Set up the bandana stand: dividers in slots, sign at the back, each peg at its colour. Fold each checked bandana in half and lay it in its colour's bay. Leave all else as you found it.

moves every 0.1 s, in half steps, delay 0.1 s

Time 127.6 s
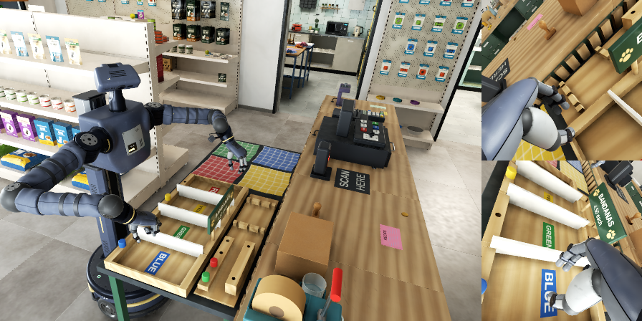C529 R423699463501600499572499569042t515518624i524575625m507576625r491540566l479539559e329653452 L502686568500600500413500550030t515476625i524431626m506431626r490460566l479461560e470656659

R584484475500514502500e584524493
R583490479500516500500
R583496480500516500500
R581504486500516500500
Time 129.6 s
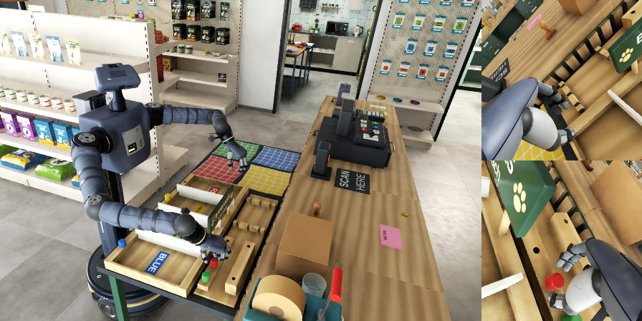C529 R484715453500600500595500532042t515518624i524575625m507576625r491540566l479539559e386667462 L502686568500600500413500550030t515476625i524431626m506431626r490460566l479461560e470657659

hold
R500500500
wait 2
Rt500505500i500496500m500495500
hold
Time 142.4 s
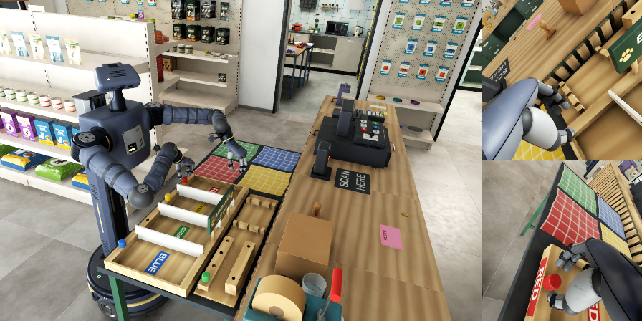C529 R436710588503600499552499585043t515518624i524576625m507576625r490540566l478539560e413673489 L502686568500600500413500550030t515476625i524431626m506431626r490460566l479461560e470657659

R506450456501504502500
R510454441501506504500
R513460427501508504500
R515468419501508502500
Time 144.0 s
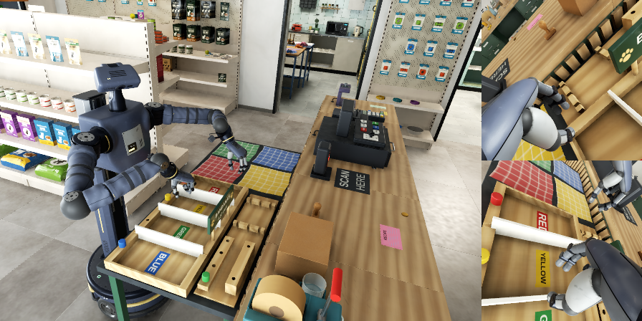C529 R445694522500600500574500567043t515518624i524576625m507576625r490540566l478539560e370660454 L502686568500600500413500550030t515476625i524431626m506431626r490460566l479461560e470656659

R509498408498512501500
R509498410498512500500
R509496410500512500500
R509498408500514500500
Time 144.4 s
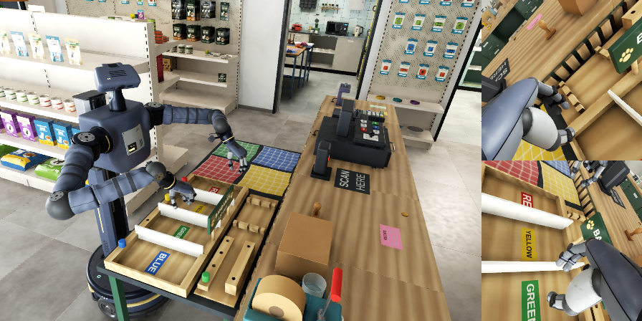C529 R448693503500600500580500560043t515518624i524576625m507576625r490540566l478539560e360658451 L502686568500600500413500550030t515476625i524431626m506431626r490460566l479461560e470656659

R511498408500514500500
R511498410500512500500
R514500413498512500500
R520504416498512500500e498494500
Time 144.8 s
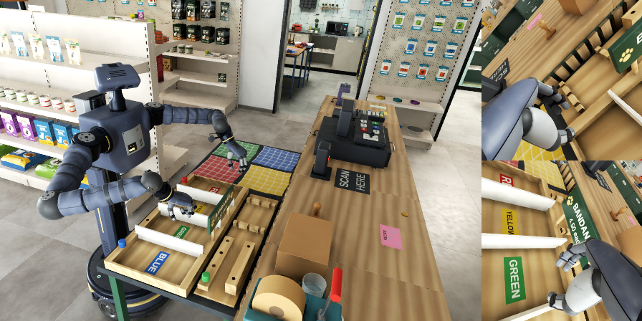C529 R450693483500600500585500552043t515518624i524576625m507576625r490540566l478539560e355658451 L502686568500600500413500550030t515476625i524431626m506431626r490460566l479461560e470656659

R529510422500514500500
R537516429500514500500
R542520436498514500500
R545520439498512500500
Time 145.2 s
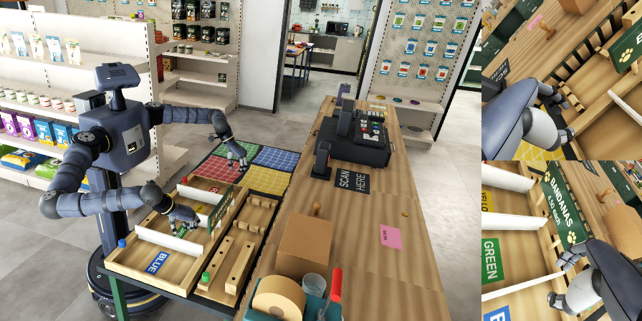C529 R456695466500600501590500544043t515518624i524576625m507576625r490540566l478539560e358658451 L502686568500600500413500550030t515476625i524431626m506431626r490460566l479461560e470656659

R547520439498512500500
R548522437500514500500
R548522437500514500500
R547522439498514500500
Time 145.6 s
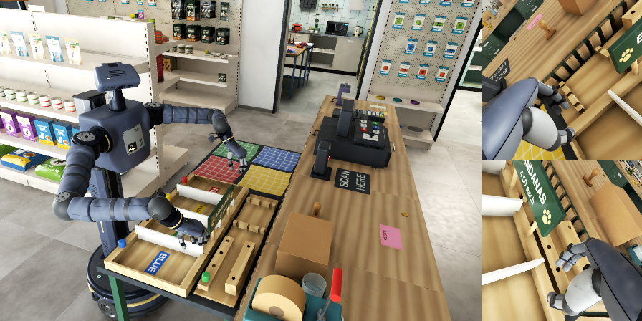C529 R466699453499600500594500535043t515518624i524576625m507576625r490540566l478539560e367660453 L502686568500600500413500550030t515476625i524431626m506431626r490460566l479461560e470656659

R544522445498512500500
R539522450499512498500
R530526462499510498500
R521530474498506500500
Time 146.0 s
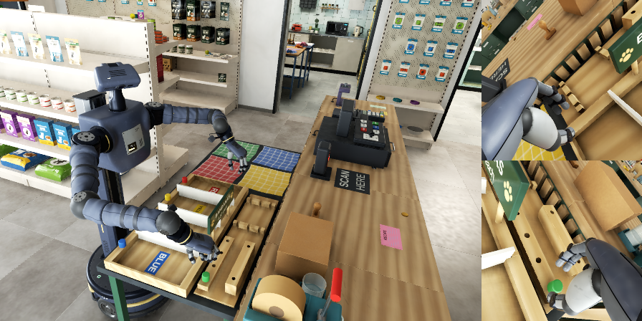C529 R475704441499600501596500526043t515518624i524576625m507576625r490540566l478539560e379661457 L502686568500600500413500550030t515476625i524431626m506431626r490460566l479461560e470656659

R510534486
R503534495e505508503
R500532500e500508500
R500526500
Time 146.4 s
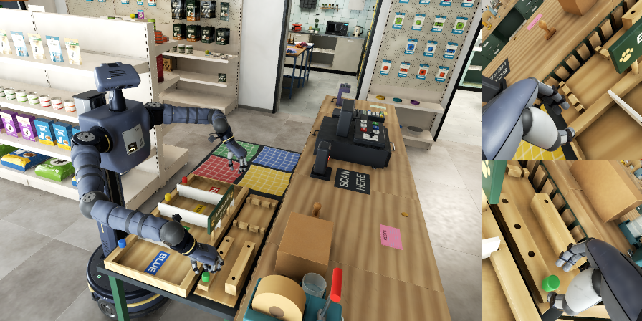C529 R478711437499600500597500524043t515518624i524576625m507576625r490541566l478539560e383663460 L502686568500600500413500550030t515476625i524431626m506431626r490460566l479461560e470656659

R500520502
R500512502
R500504500
hold
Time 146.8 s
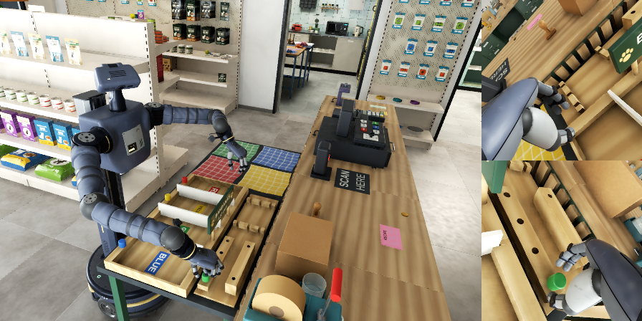C529 R478716437500600500597500524043t515518624i524576625m507576625r490540566l478539560e383665460 L502686568500600500413500550030t515476625i524431626m506431626r490460566l479461560e470657659

R500500500
hold
Rt500505500i500496500m500497500
Rm500496500
Rt500505500i500496500
Rt500504500i500496500m500496500
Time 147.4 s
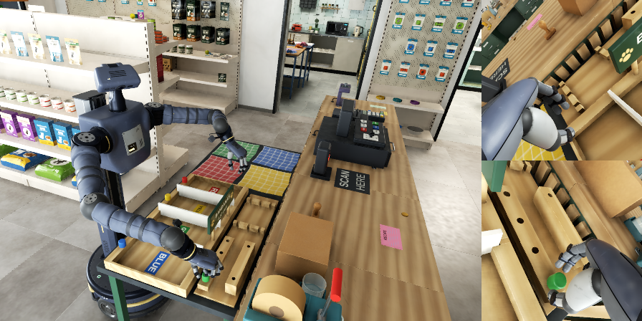C529 R478716437500600500597500524035t515522624i524572625m507573625r490541566l478539560e383665460 L502686568500600500413500550030t515476625i524431626m506431626r490460566l479461560e470657659

Rt500503500i500496500m500496500
Rt500503500i500496500m500496500
Rt500503500i500496500m500496500
Rt500503500i500496500m500496500
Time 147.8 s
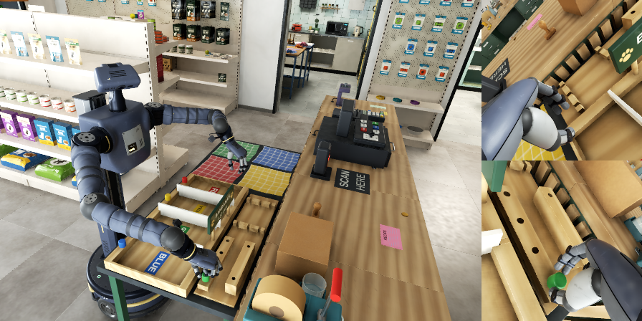C529 R478716437500600500597500524027t516526624i524568625m507568625r490541566l478539560e383665460 L502686568500600500413500550030t515476625i524431626m506431626r490460566l479461560e470657659

Rt499504500i500496500m500496500
Rt499504500i500496500m500496500
Rt500499500i500496500m500501500
Ri500496500
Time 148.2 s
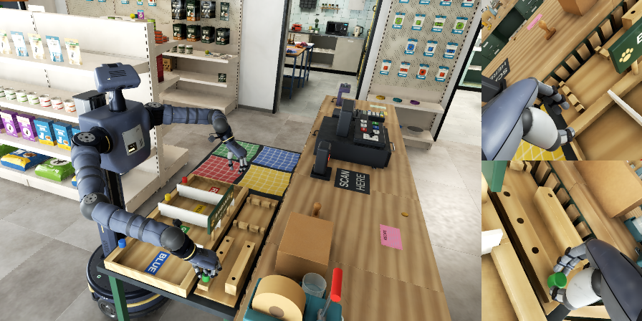C529 R478716437500600500597500524021t515528625i524563625m507565625r490541566l478539560e383665460 L502686568500600500413500550030t515476625i524431626m506431626r490460566l479461560e470657659

Rt500504499i499500500m500498500
Rt501512497i499498499m499495499r500500498l501501498
Rt501513497m499494498r500500497
Rt501512497i499495498l501501497
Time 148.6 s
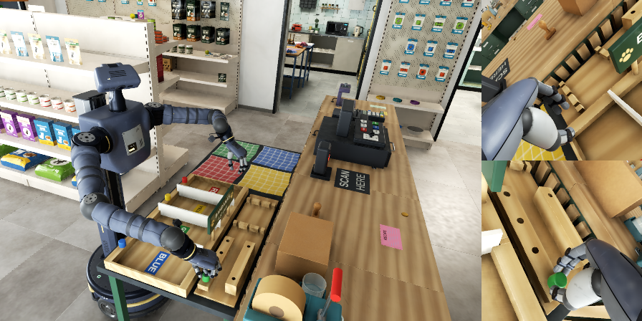C529 R478716437500600500597500524020t515529624i524562625m506565625r490541565l479539559e383665460 L502686568500600500413500550030t515476625i524431626m506431626r490460566l479461560e470657659

Rm500493497r500500497
Rt500511497r500500497l501500498
Rr500500497l500500498
Rr500500497l500500498
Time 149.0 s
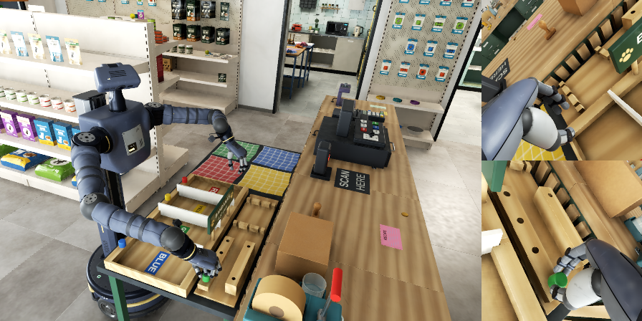C529 R478716437500600500597500524019t515530624i524562625m506565625r490540562l479540556e383665460 L502686568500600500413500550030t515476625i524431626m506431626r490460566l479461560e470657659

R500496500
R500492500r500501497l500501498
R500486500
R500480500
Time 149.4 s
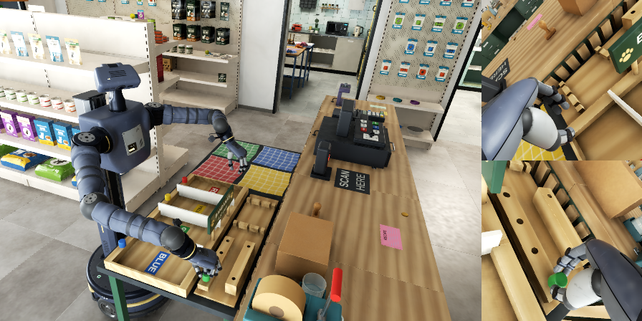C529 R478715437500600500597500524019t515530624i524562625m506565625r490541559l478541553e383665460 L502686568500600500413500550030t515476625i524431626m506431626r490460566l479461560e470657659

R500474500r500501498l500501498
R500468502
R500460502
R498454501r499501499
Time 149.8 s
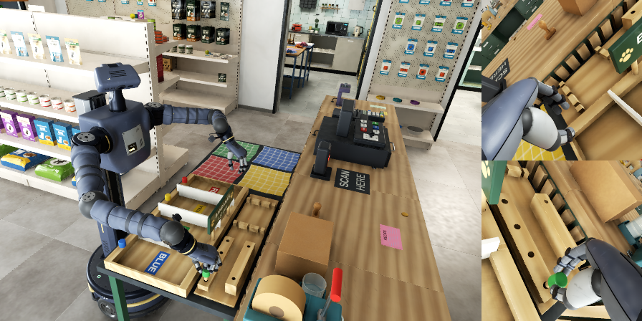C529 R478709437500600500597500524019t515530624i524562625m506565625r490542557l478542551e383663459 L502686568500600500413500550030t515476625i524431626m506431626r490460566l479461560e470657659

R492446506
R483444512500496500500
R468448523500492500500
R455454535500490500500e446482477
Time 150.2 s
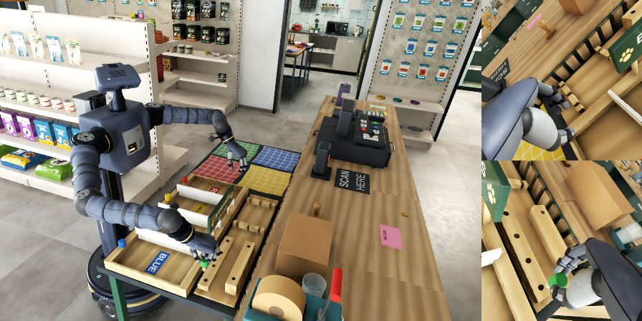C529 R476698439500600500597500526018t515530624i523561624m506565625r489543556l478542551e380659457 L502686568500600500413499550030t515476625i524431626m506431626r490460566l479461560e470657659

R444460546500488500500t499512497
R436466553502484500500t500514496i499496499m500492497
R435476559502478500500t500515496i499495499m500491497
R436486563502474500500t500516496
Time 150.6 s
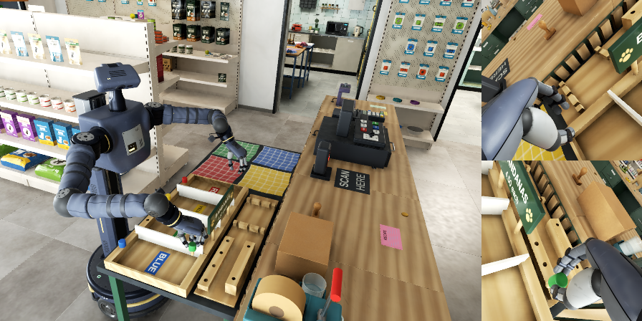C529 R463690449500600499594500535018t515530624i523561624m506565625r489543556l478542551e367656453 L502686568500600500413500550030t515476625i524431626m506431626r490460566l479461560e470656659

R439492568502472500500t500516495
R440496570501470502500m500489496
R440500572501466502500
R441502575502466500500e460496497
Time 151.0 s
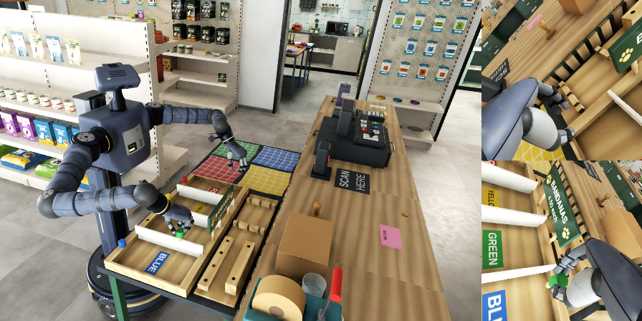C529 R450688463500600499584500554017t514531624i523560625m507566626r489543556l478542551e356656451 L502686568500600500413499550030t515476625i524431626m506431626r490460566l479461560e470656659

R442502573502466500500e462490497
R440500572500468500500
R440500572500468500500
R440500572502468500500
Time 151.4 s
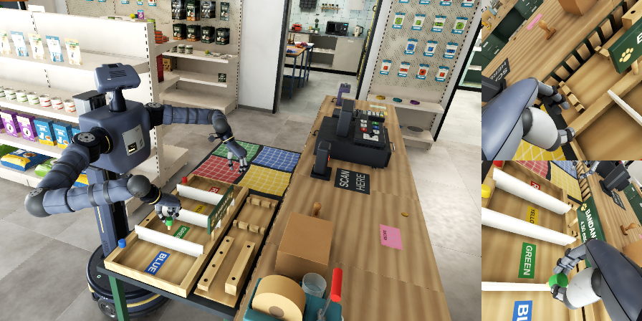C529 R437689479500600499569501573017t514531624i523560625m507566626r489543556l478542551e347655450 L502686568500600500413499550030t515476625i524431626m506431626r490460566l479461560e470657659

R440502570502470500500
R440508570500472500500
R441512568500476500500
R439516568500478500500t501512497i500497499m499490496
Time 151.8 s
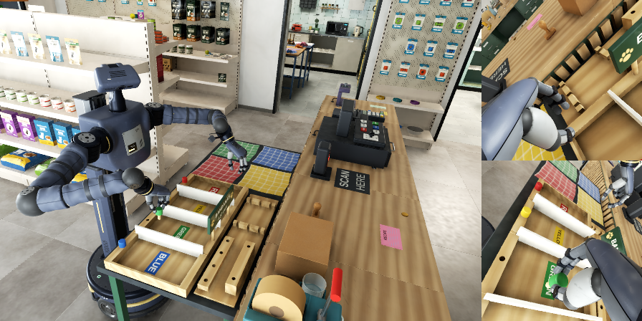C529 R424690494501600499552501586017t514531624i523560625m507566626r489543556l478542551e341654450 L502686568500600500413499550030t515476625i524431626m506431626r490460566l479461560e470657659

R440518564500482498500t501509497i500499499m499491496
R443520560500484498500
R453526551500488500500
R465532537500490500500
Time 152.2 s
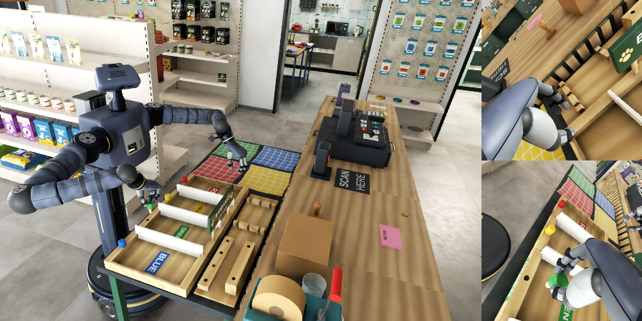C529 R412694507502600498540501592018t515530624i524560624m506565625r489543556l478542551e334653451 L502686568500600500413500550030t515476625i524431626m506431626r490460566l479461560e470657659

R480538522
R489542510t499510497i500499500
R495540503500498500500
R500534502
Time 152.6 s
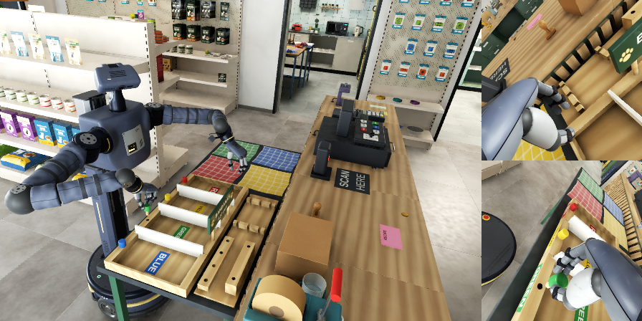C529 R408702511502600499537500593018t515530624i524560624m506565625r489543556l478542551e331654451 L502686568500600500413500550030t515476625i524431626m506431626r490460566l479461560e470657659

R502524500
R500516500
Rt499512497i500498500
hold
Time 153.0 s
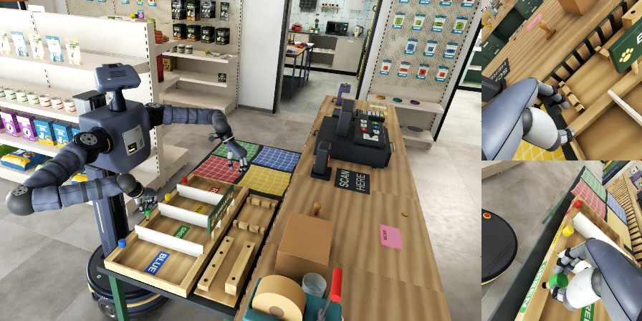C529 R408707511502600499536501593018t515530624i524560624m506565625r489543556l478542551e331655451 L502686568500600500413500550030t515476625i524431626m506431626r490460566l479461560e470657659

hold
R500502500502500500500t500512497i499498499m500490496
R499504498504500499500t500513497
R497504497
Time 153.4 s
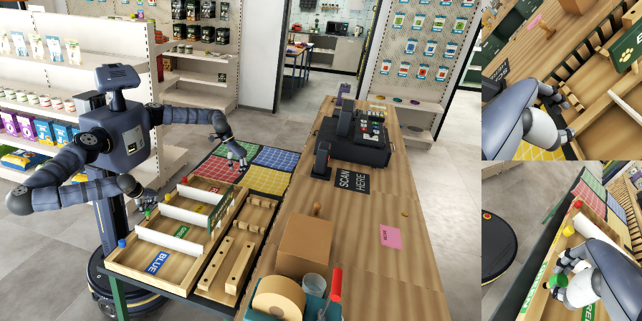C529 R408707511502600499536500593017t514530624i524560624m506565625r489543556l478542551e331655452 L502686568500600500413500550030t515476625i524431626m506431626r490460566l479461560e470657659

R496504499502500499500m499490496
R498506501502500500500
R500508500
R500508500
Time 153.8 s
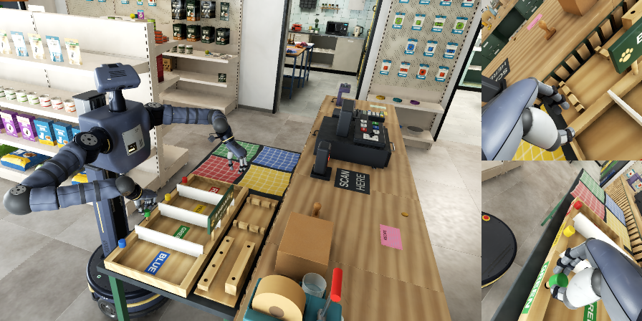C529 R407708511503600501536498593017t514530624i523560624m506565625r489543556l478542551e330655452 L502686568500600500413500550030t515476625i524431626m506431626r490460566l479461560e470657659

R500508500
R500506500
R500504500
R500502502
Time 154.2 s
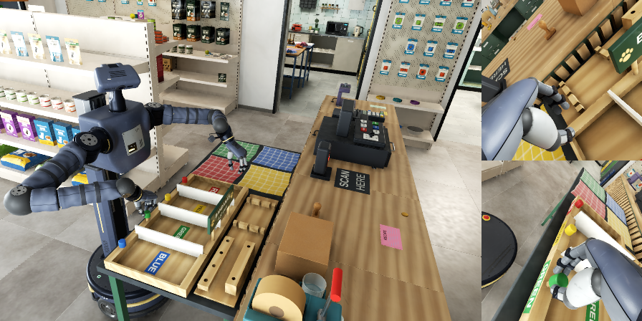C529 R407710511502600501536498593017t514530624i523560624m506565625r489543556l478542551e330655452 L502686568500600500413500550030t515476625i524431626m506431626r490460566l479461560e470657659

hold
R500500500
R500500500
hold
